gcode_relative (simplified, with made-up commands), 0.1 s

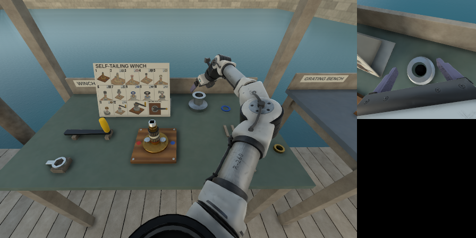R 977 -207 141, 52 25 -82, 42 -91 -1, 100. Base. Camera 253 -9 572, 73 -7 -68, -10 -99 0

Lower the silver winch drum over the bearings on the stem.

G91 G1 X0.6 Y-0.8 Z-3.0 A0.1 B0.2 C-0.7 S100.3
